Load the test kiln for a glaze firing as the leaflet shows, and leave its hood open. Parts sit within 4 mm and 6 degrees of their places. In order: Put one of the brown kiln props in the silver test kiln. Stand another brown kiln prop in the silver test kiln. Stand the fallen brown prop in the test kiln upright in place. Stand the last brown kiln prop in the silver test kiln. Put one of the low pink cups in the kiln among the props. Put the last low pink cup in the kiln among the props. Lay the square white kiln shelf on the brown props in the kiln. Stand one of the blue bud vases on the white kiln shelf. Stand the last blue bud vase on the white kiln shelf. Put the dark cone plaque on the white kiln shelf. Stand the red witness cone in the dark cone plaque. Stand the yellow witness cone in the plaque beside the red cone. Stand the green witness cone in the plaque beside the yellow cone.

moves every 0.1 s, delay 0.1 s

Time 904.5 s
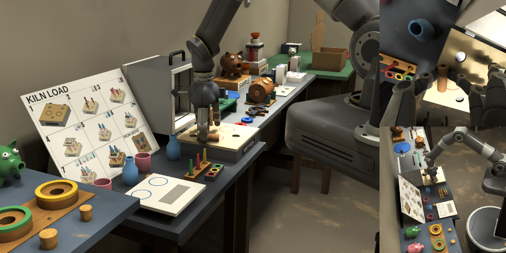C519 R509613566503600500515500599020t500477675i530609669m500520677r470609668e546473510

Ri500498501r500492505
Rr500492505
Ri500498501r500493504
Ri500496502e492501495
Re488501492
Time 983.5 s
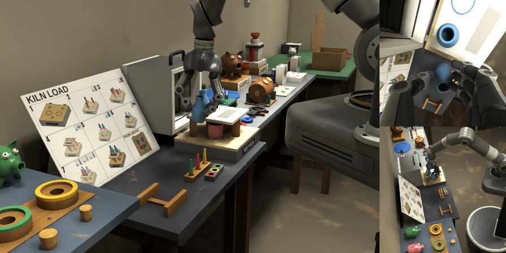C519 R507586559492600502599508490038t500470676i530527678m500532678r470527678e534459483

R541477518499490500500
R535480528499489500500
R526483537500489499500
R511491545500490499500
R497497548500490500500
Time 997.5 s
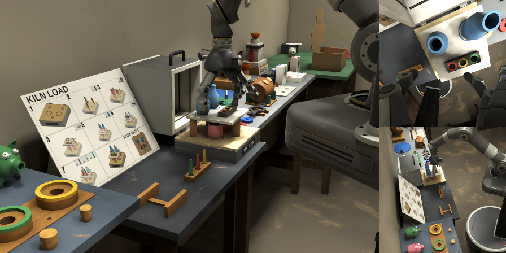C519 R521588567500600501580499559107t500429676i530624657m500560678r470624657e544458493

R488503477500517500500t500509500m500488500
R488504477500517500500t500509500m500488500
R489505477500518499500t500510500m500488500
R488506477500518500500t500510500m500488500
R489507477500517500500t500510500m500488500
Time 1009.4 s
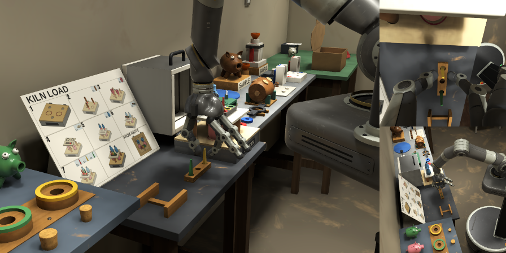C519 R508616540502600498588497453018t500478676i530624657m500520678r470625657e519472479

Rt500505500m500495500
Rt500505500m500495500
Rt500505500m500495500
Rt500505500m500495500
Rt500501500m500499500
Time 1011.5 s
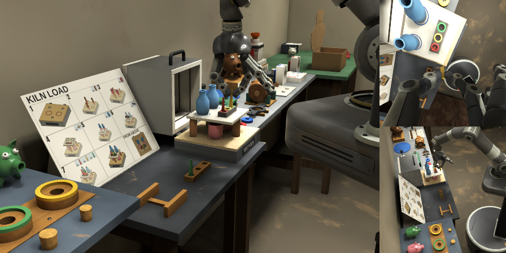C519 R530573562502600500599498486003t500485676i530616664m500512678r470617664e542451480

R495497539500492500500
R494512532501492500500
R495524519501493500500
R497529508501495501500
R499524502501497501500
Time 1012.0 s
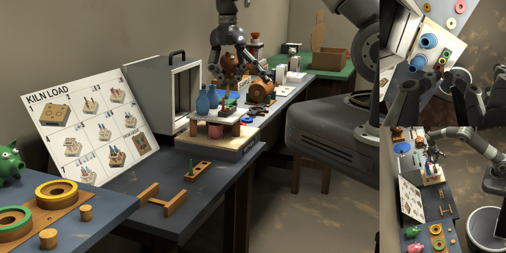C519 R528574580503600500600497502003t500485676i530616664m500512678r470617664e540461493

R500514500
R501507499
R500504499
hold
hold
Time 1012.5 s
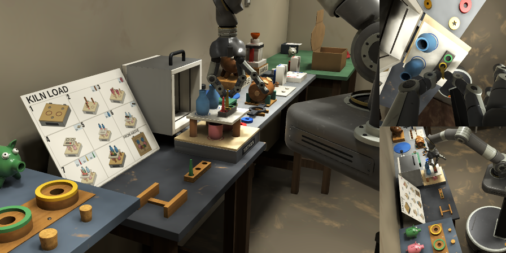C519 R528581581502600501600498505003t500485676i530616664m500512678r470617664e539464495

hold
R501501501500497500500
R501502501500494500500
R500504500500495500500
R500504500
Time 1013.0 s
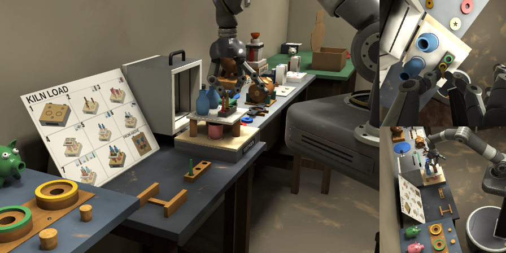C519 R528582581502600501599498510003t500485676i530616664m500512678r470617664e539464496

R500504500
R500503500
R500503500
R500502500
R500501500
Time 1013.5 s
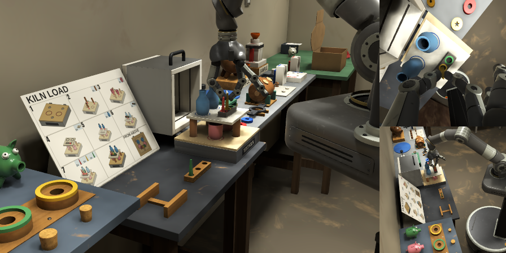C519 R528584581502600501599498511003t500485676i530616664m500512678r470617664e539465497

R500501500
hold
hold
hold
R501501500
R500502500m500497499r500499501
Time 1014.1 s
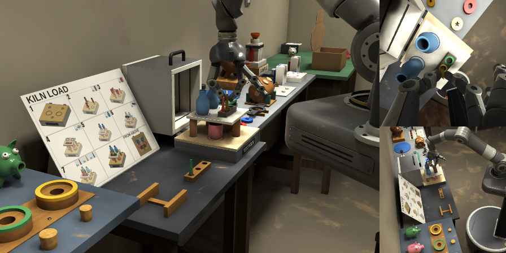C519 R528585581502600501599498511003t500485676i530616664m500512678r470617664e539465497

R500502500t500501500m500499500r500499500
R500501500t500499500m500501500r500500499
Rt500498500m500502500r500501499
R500501500t500496500m500503500
Rt500495500m500504500
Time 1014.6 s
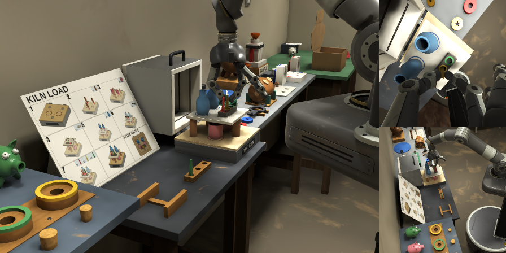C519 R528585581502600501599498511006t500484676i530616664m500514679r470617663e539465497

Rt500493500i500504497m500507500r500504498
Ri500506495r500505496
Ri500507495r500506495
Ri500505496
hold
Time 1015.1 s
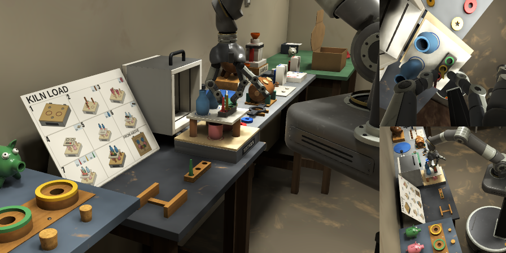C519 R528586581502600501599498511021t500477676i530624658m500521679r470623658e539465497

R500499500i500501499r500502499
R500494500
R500488499
R499481496500501500500
R497478492500503500500r500502498
R490487480500506500500
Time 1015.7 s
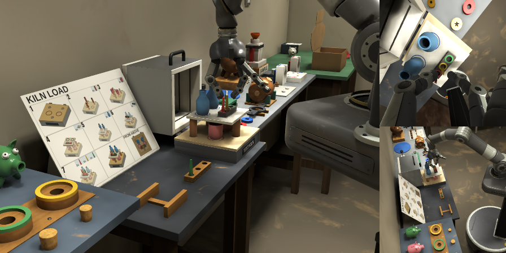C519 R528581580502600501599498510021t500477676i530624657m500521679r470623659e540463495

R483498467499508500500
R479506459499510499500
R478510456500511499500
R478513455500511500500
R479514457500511500500
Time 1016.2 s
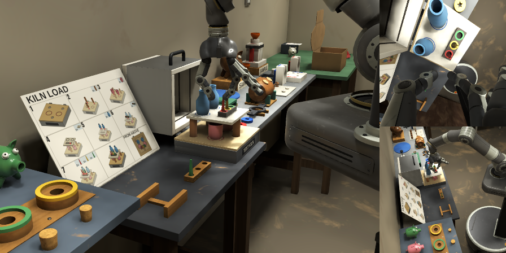C519 R519580562503600500600497494021t500477676i530624657m500521679r470623659e536457482

R479517457499511500500
R479518457499511500500
R479520458500511500500
R480522459500511500500
R481525461499511500500
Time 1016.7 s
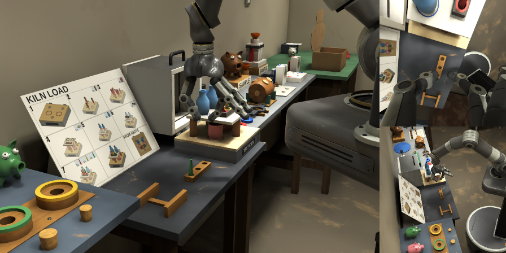C519 R507589538502600500596498473021t500477676i530624657m500521679r470623659e529456468

R482527464499511500500e486509486
R486527472500509500500e486510491
R491525481500507500500
R496519491500504500500
R499513497
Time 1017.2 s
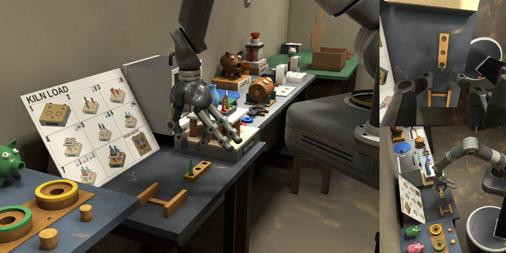C519 R498604521503600499589497455021t500477676i530624657m500521679r470623659e521461461

R500507500
R500503500
R500501500
hold
hold
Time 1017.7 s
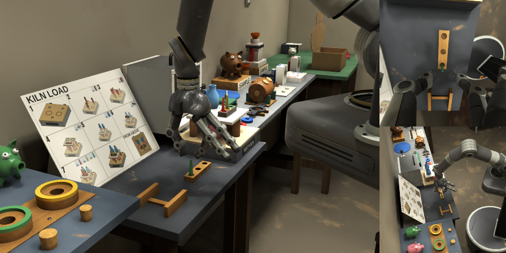C519 R498608520503600499589497454021t500477676i530624657m500521679r470623659e519463462

R500504500499501501500
R500508500
R500513501
R500516500
R500514500
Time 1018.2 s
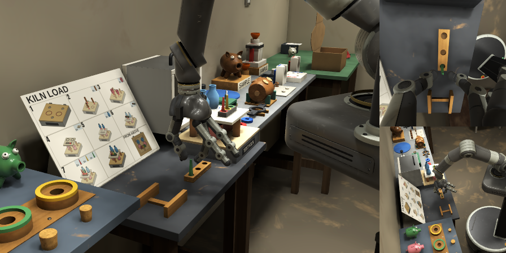C519 R498612521502600498588497453021t500477676i530624657m500521679r470623659e518465464

R500509500t500505500m500494500r500502498
R500505500t500506500
R500503500t500506500m500494500
Rt500506499m500493499
Rt500506499m500494499
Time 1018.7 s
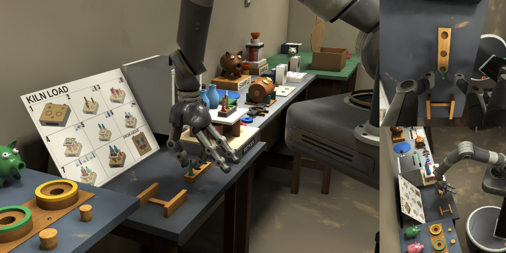C519 R498616521502600498588497453010t500482676i530624657m500515679r470622659e516468466

Rt500506500m500494500
Rt500501500m500499500
Rt500501499i500497503m500496498r500501499
Ri500495505r500499501
R500499500t500503499m500494498
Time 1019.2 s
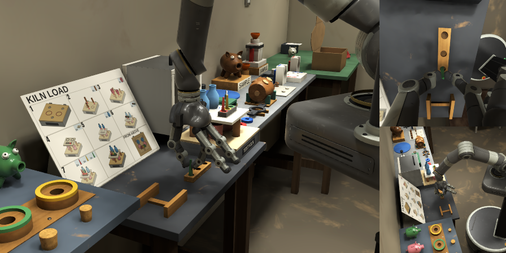C519 R498616521502600498588497453004t500485676i530624658m500512678r470622660e516468466

R500493500i500498502m500495499r500499501
R501485501
R503473505500497500500
R505462510500495500500
R510457519500493500500
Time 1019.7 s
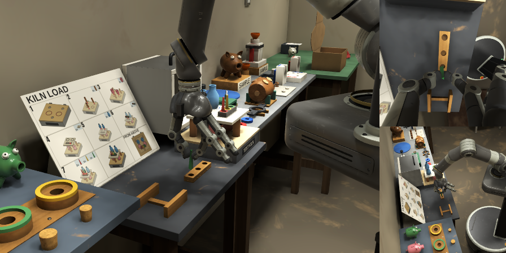C519 R499605523502600498590498457003t500485676i530620661m500511679r470620661e521461463

R514457527500492499500
R516459533500492499500
R517462535500492500500
R519465538500492500500
R520468540500492499500
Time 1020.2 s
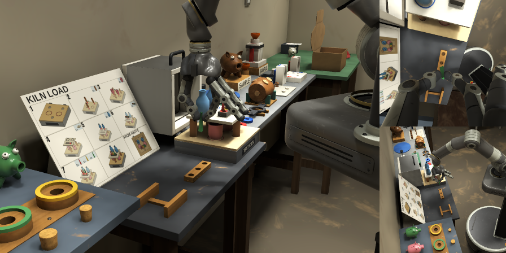C519 R507584538502600499595498470003t500485676i530620661m500511679r470620661e530454466

R521471541500492499500
R521473542500492500500
R522476543500492500500
R522479545500492500500
R523484546500492500500
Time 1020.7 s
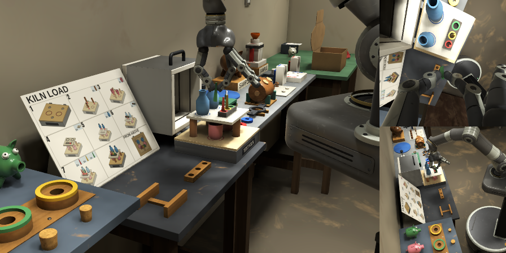C519 R519569562503600499599497485003t500485676i530620661m500511679r470620661e538452477

R523491547501492500500
R523503545501492500500
R520515540500492500500
R513528527500493501500
R507533513501495501500
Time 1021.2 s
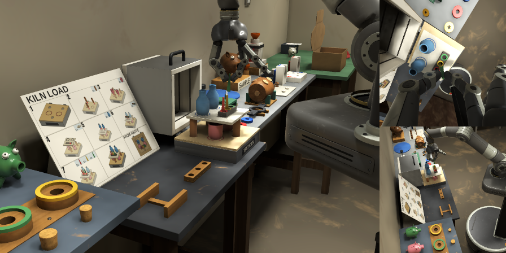C519 R530570585503600499600497501003t500485676i530620661m500511679r470620661e541461494

R502527504
R500517500
R500509499501500500500
R500504499
hold
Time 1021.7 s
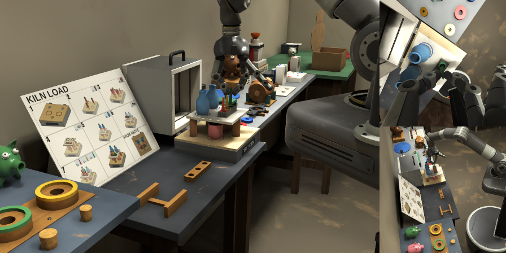C519 R532581587503600500600497505003t500485676i530620661m500511679r470620661e541466500

hold
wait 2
R500501501
R501501502
R501502501
R500502500
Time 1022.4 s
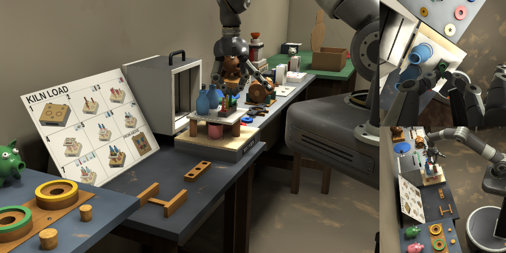C519 R532582588503600501600497505003t500485676i530620661m500511679r470620661e540467500

R500503500
R500503500
R500503500
R500503500
R500503500
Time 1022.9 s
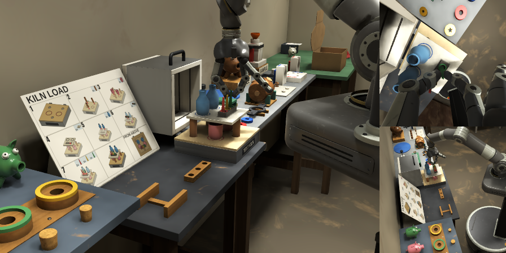C519 R532583588503600501600497505003t500485676i530620661m500511679r470620661e540467501

R500503500
hold
hold
hold
R500501500
R500502500t500502499i500499500m500496498
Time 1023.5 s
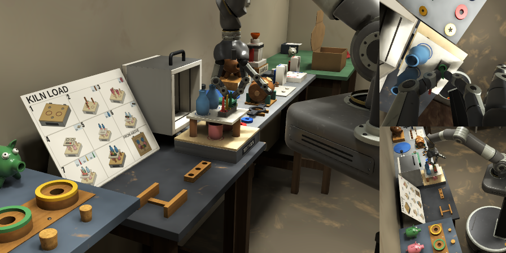C519 R532584588503600501600497505003t500485676i530620661m500511679r470620661e540468501

R500502500t500501500i500499500m500499500
R501502500t500499500i500501499m500501500
Rt500498500i500504497m500502500
Rt500496500m500503500
R500500500t500495500m500504500
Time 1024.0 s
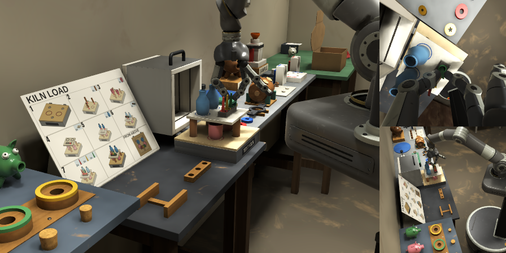C519 R532585588503600500600497505007t500483676i530618663m500513679r470620661e540468502

Rt500493500i500504497m500508500r500502498
Ri500504496m500507499r500503497
Rt500497499i500504496r500504497
Ri500505496r500505496
R500499500
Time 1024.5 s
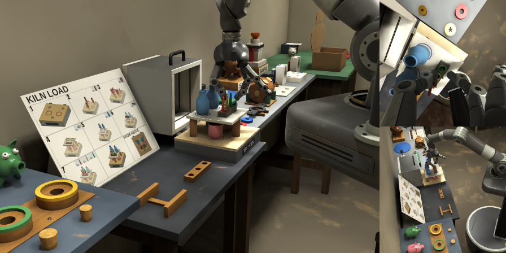C519 R532585588503600501600497505021t500477676i530620661m500521678r470623659e540468502

R500494500
R500487500
R501479498r500502498
R504472496
R513468488
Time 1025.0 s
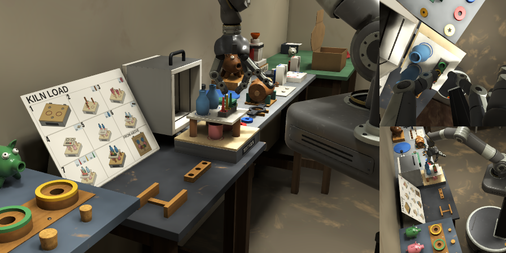C519 R532577587503600501600497505021t500477676i530625657m500522678r470623659e542464498

R523468479499500501500t500495500m500504500
R529470474t500487500m500513500
R531472472499500501500t500479500m500521500
R529477473t500474500m500526500
R526481476t500472500m500527500
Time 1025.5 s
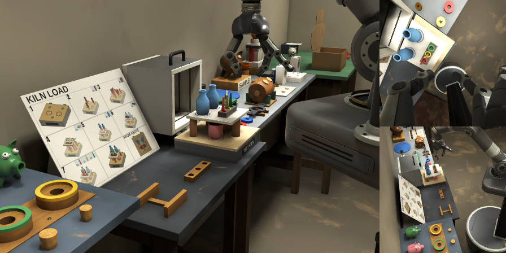C519 R547561574500600501600500504058t500459676i530625657m500540678r470623659e553448485

R519487483499500500500t500471500m500528500
R512492490t500473500m500528500
R506496494499500500500t500470500m500527500
R503498497t500475500m500520500
Rt500484500m500515499
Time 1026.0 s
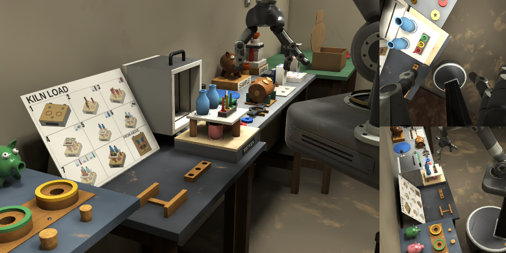C519 R553556568500600500600500505134t500422677i530625657m500579679r470623659e558443480

Rm500508499
R500500500t500496500
Rt500496499
Rt500502499m500495500r500502498
R497501501t500510499m500487500
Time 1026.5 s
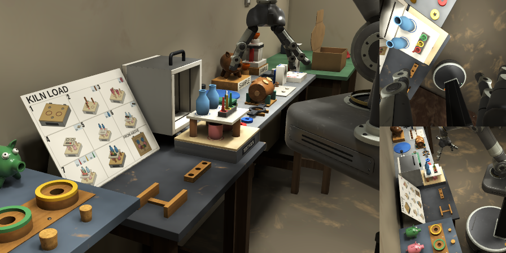C519 R554556568500600500600500504152t500409676i530625657m500590678r470623659e558443480

R495502503t500511499m500488500
R493504504t500510500m500489500
R491504505t500508500m500489500
R491503505t500507500m500488500
R491504504t500506500m500488500
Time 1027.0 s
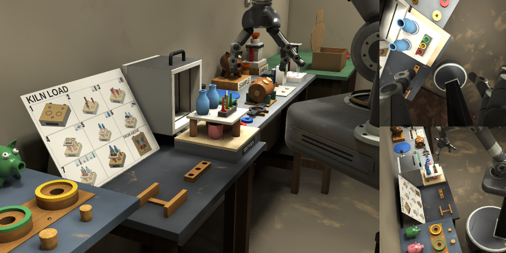C519 R550558570500600500600500504125t500423676i530625657m500571678r470622660e556444481

R491504504500500499500t500507500m500488500
R491503505t500507500m500488500
R491504505t500508499m500488500
R491504505t500508499m500488500
R491503505t500509500m500488500
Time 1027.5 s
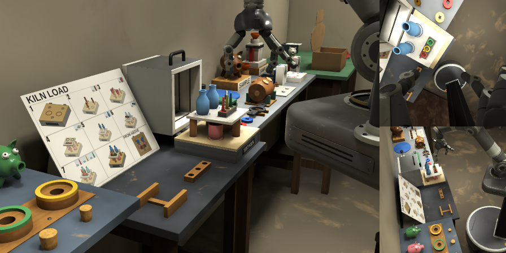C519 R545560572501600500600499504097t500433676i530625657m500553678r470622660e552447484

R491504505t500509500m500488500
R491504504t500510500m500488500
R491504505t500510500m500488500
R491504504t500510500m500488500
R492504504500500499500t500511500m500488500
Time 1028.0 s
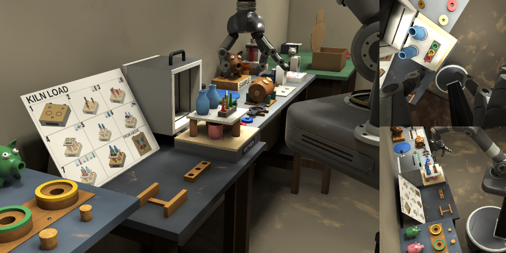C519 R540562575501600500600499504066t500446676i530625657m500536678r470622660e549450486

R491503505t500512500m500488500
R491504505t500512500m500495500
R491504505t500512500m500494500
R492504505t500512500
R492504505t500513500
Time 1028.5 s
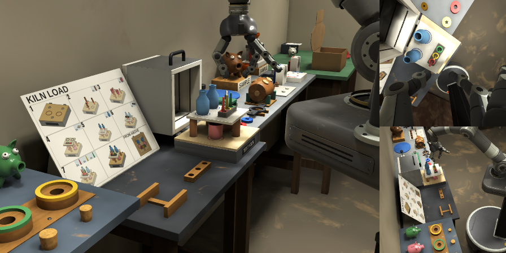C519 R535564578502600499600498504038t500462676i530625657m500523678r470622660e546454489

R491504505t500513500
R491504504t500502499i500499501m500496499r500502498
R492505504t500500499i500496503m500497499r500500499
R493507503501500499500t500502499i500499500m500499499r500503497
R494508503t500504500i500498502m500499500r500502498
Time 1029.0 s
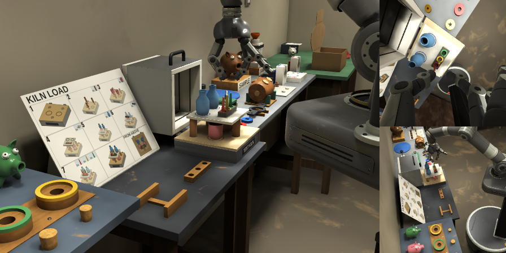C519 R530567580502600500600498504024t500471676i530622659m500519678r470620661e543457491

R494507503i500497503m500499500r500502498
R496508502i500495504m500499500r500501499
R498508502t500502500i500502498m500503500r500506495
R499508501t500502500
R499509500r500507493
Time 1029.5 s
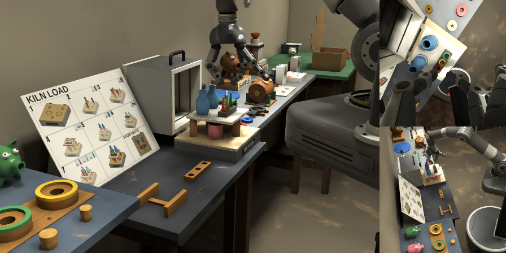C519 R528572581503600500600497504020t500476676i530621660m500519677r470620661e541460493

R500510500r500503497
R500509500r500503498
R500507500r500503497
R501505500
R501503500
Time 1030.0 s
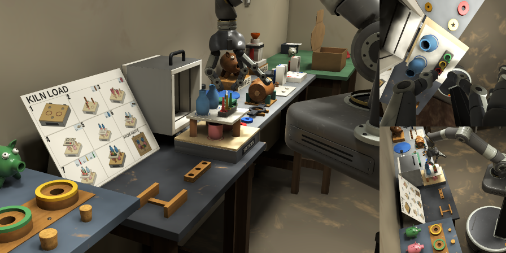C519 R528576581503600500600497504021t500477676i530624657m500521678r470624658e540462494

R500502500
hold
hold
hold
R500502500500498501500
R499506500499497501500
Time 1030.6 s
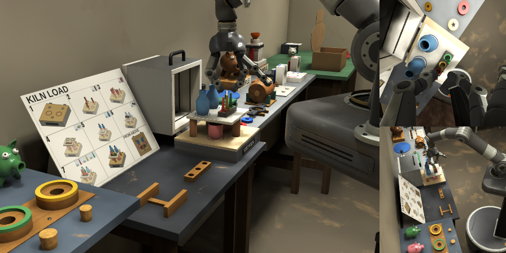C519 R528577581503600500600497504021t500477676i530624657m500521678r470625657e540462495

R500513500
R500518500500499500500
R500516500
R500509500t500503500m500497500
R500505500t500504500m500496500
